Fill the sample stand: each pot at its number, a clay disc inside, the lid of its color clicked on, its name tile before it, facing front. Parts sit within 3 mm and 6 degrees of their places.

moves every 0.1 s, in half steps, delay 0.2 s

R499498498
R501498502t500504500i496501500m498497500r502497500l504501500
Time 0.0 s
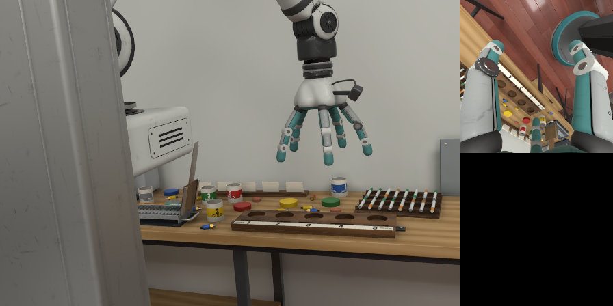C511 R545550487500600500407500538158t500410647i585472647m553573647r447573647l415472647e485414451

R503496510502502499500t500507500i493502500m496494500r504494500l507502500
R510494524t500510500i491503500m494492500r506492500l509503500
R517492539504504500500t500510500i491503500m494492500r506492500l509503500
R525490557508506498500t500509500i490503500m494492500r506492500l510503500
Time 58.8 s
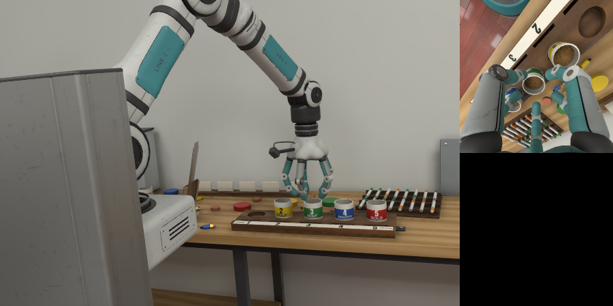C511 R545587546499600501551500586061t500461647i536488646m522531646r478531646l463488647e484466489

R421462562500492500500
R418468566500492500500
R417474567500492500500
R418478569501490502500
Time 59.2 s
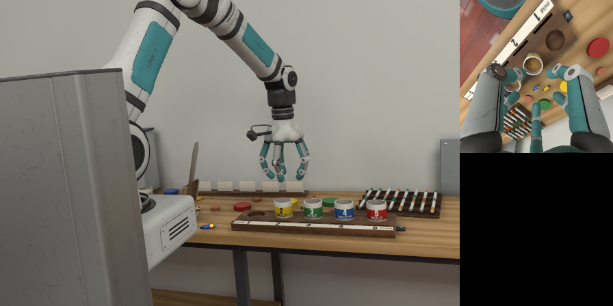C511 R531577558500600500547500588066t500459647i538488646m524533646r476533646l461488647e475462490

R417480567501490502500
R416480565501492502500
R416480565500490500500
R415480564500490500500
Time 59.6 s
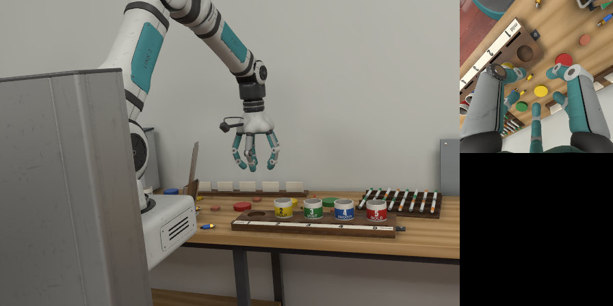C511 R513572573500600500541500591066t500459647i538488646m524533646r476533646l461488647e468462495

R413480560501490502500
R411480557501490502500
R409480555503490501500
R408480553503490501500
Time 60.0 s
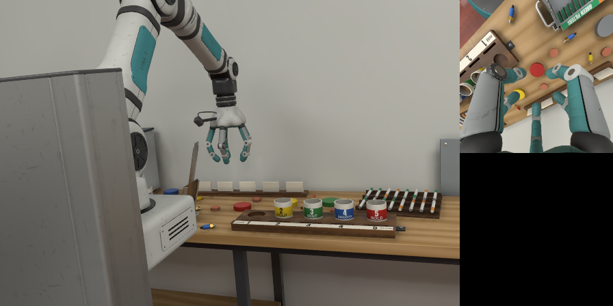C511 R494568588500600500534500594066t500459647i538488646m524533646r476533646l461488647e462464500

R409480551500490500500
R407480547500490500500
R406480546501490502500
R405480544501490502500
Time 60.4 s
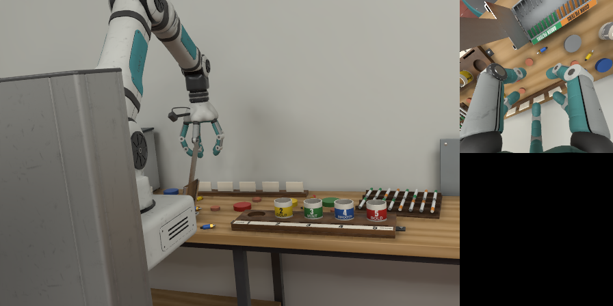C511 R474564600500600500527500596066t500459647i538488646m524533646r476533646l461488647e455466506

R404480542501490502500
R402482543500490500500
R406490541500492500500
R412502540501492502500
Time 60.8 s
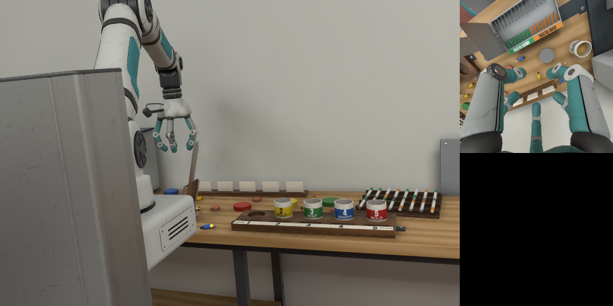C511 R453560610500600500520500598066t500459647i538488646m524533646r476533646l461488647e447470512

R422512533501492502500
R432524530501494502500
R440538525501494502500
R450552521502494499500
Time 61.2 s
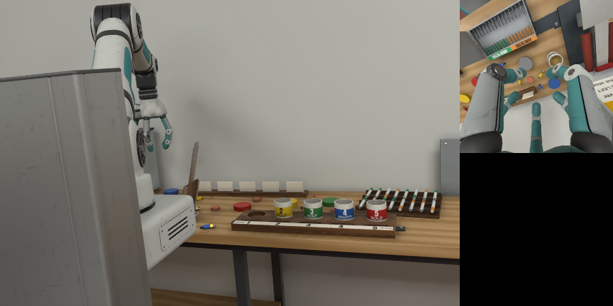C511 R433561619500600500513500599066t500459647i538488646m524533646r476533646l461488647e440478519

R463564516502494499500
R471570510501494502500
R484566505501496502500
R494556501
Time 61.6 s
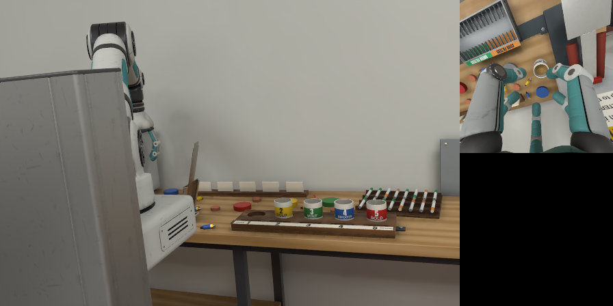C511 R422572625501600500509500600066t500459647i538488646m524533646r476533646l461488647e434487526

R499538498500498500500
R499524498
R501512497
R501504497
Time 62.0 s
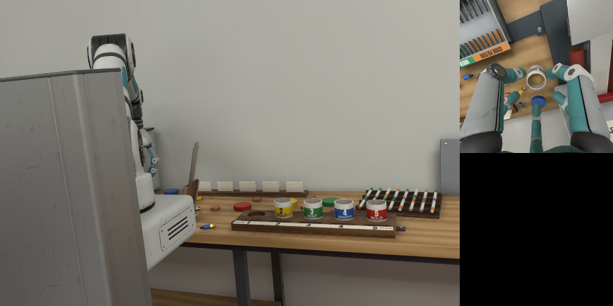C511 R419584626500600500507500600066t500459647i538488646m524533646r476533646l461488647e433492529

hold
R501498497
hold
hold
hold
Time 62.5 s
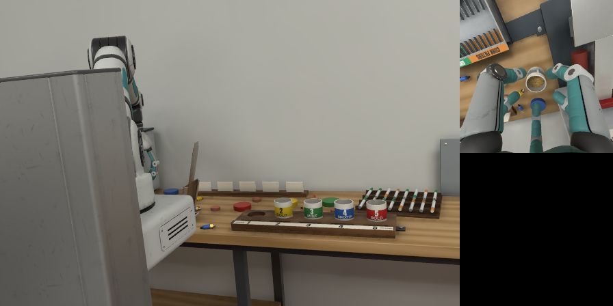C511 R419587626500600500506500600066t500459647i538488646m524533646r476533646l461488647e433493529

hold
R502496496
R504496495
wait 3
R503502501503496501500t500501500l501500500
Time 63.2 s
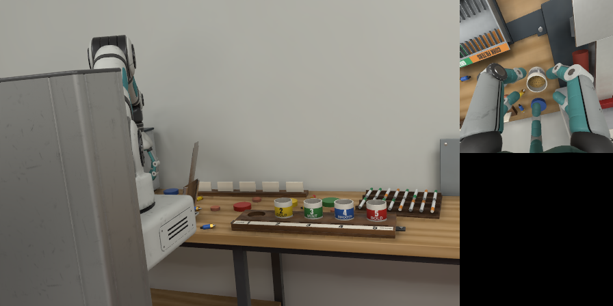C511 R420586626500600500506500600066t500459647i538488646m524533646r476533646l461488647e433493529

R507510503503494501500t500505499i494502499m496495499r504495499l507502498
R510522505500488500500t500502500i499500500m499499500r501499500l502501500
R512534509500484500500t500503499i496501499m498497499r502497499l505501499
R509540506500488500500t500500501i500500501m500500501r500500501l499500500
R505538501500494500500
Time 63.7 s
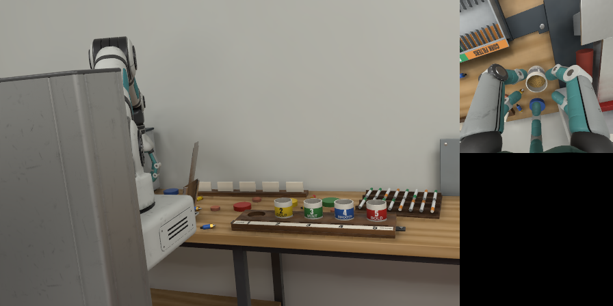C511 R421589627500600501501499600060t500462646i536488646m522530646r478530646l465489646e433494530

R502528499
R501518497
hold
hold
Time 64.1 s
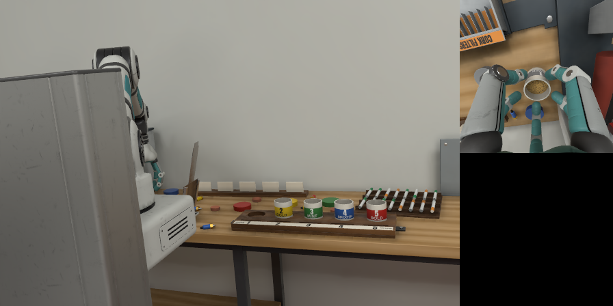C511 R422597628500600500495500600060t500462647i536488647m522531647r478531647l464489646e434499533

R502498496t500503500i497501500m499498500r501498500l501500501
Rt500507500i494502500m497495500r503495500l504501501
Rt500507499l507502500
Rt500507500i494502500m496495500r504495500l505502500
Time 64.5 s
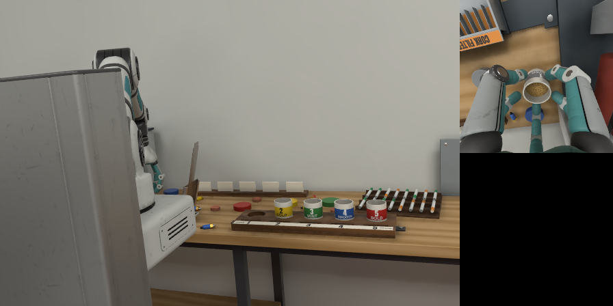C511 R422599628500600500495500600059t500463647i535489647m522530647r478530647l464489646e434500533

Rt500504500i495502500m497496500r503496500l506502500
Rt500503499i495502498m497496498r503496498l504501499
Rt500509496i488504494m492489494r508489494l512504495
Rt500513494i482506491m489485491r511485491l516505492
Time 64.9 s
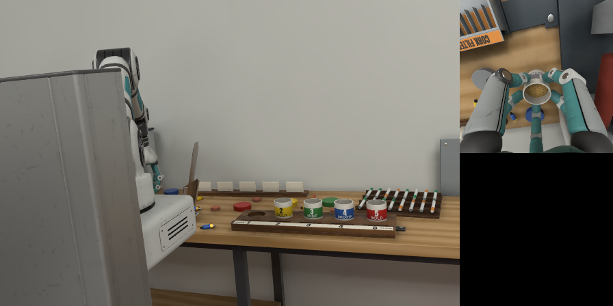C511 R422599628500600500495500600046t500470647i529490647m518525647r481525647l470491647e434500533

Ri484505493m491487493r510487493l514505493
Rt500514493i482506491m489485491r512485491l517506491
Rt500515493i480506490m488483490r513483490l518506491
Rm487482490l519506491
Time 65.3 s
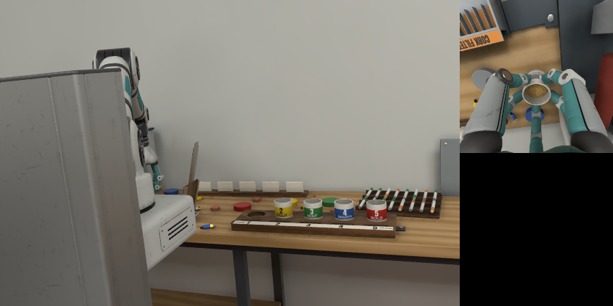C511 R422599628500600500495500600043t500471646i527491646m517524646r482524646l472491646e434500533

Rt500515493i479507490r513482490
R501496497
R501488497
R501478497
R501462497500498500500
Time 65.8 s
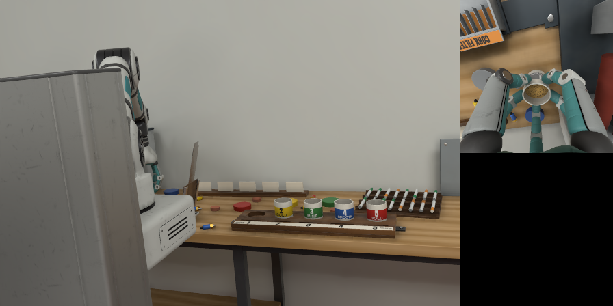C511 R422599628500600500495500600042t500472646i527491646m517524646r482524646l473491646e434500533

R502446496500496500500
R506424491500496500500
R513410487500494500500
R520406483500494500500
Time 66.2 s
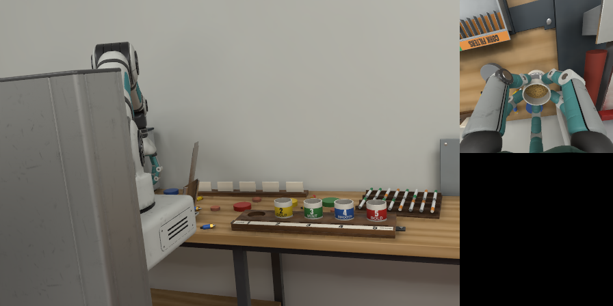C511 R422589628500600500493500600042t500472646i527491646m517524646r482524646l473491646e434496531

R526410477500494500500
R533416470500492500500
R542424465500492500500
R550434460500492500500
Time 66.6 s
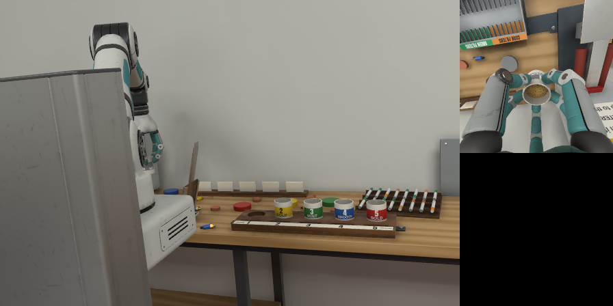C511 R426570624500600501489499599042t500472646i527491646m517524646r482524646l473491646e436486525

R557442456498492501500
R565452449498492501500
R571462443500492500500
R579470438500490500500r513482489l518507491
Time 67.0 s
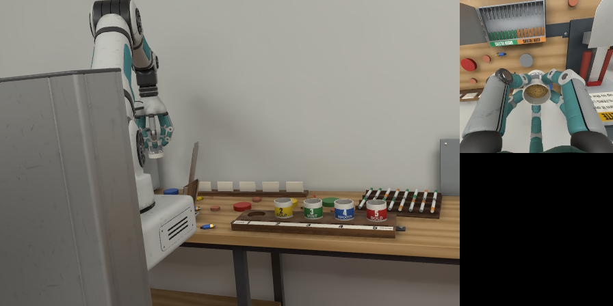C511 R438557616500600500483499598042t500472646i527491646m517524646r482524646l473491646e441475516

R583476433499490498500
R587482431499490498500
R587484431500490500500
R589484431500490500500
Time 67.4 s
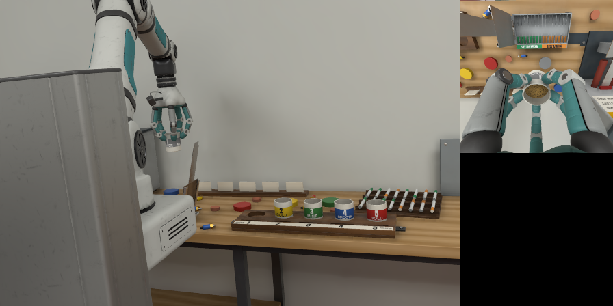C511 R455551602500600501476499597042t500472646i527491646m517524646r482524646l473491646e447464505

R588484430499490498500
R587484431499490498500
R585486432499490498500
R583490436500490500500
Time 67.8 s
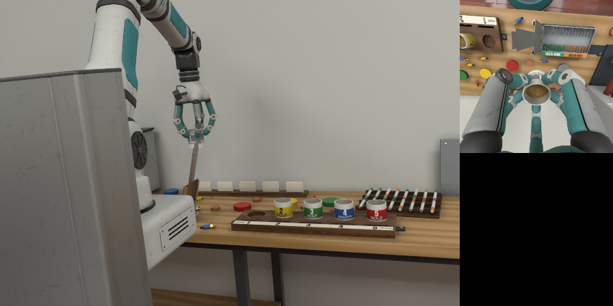C511 R474548588500600501468499595042t500472646i527491646m517524646r482524646l473491646e452457493

R576498440498490501500
R570508446497492499500
R565518449499492498500
R558532453500492500500
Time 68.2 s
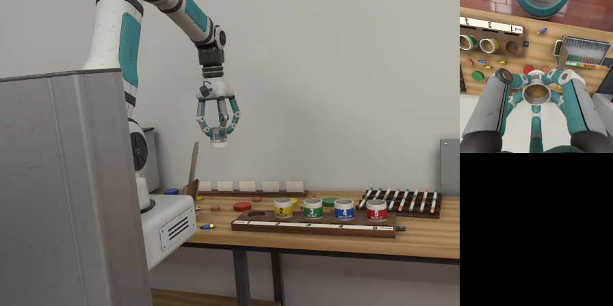C511 R491547574499600500461499592042t500472646i527491646m517524646r482524646l473491646e456454484

R553542456500494500500
R545554463499494498500
R540564469499494498500
R531578474500492500500
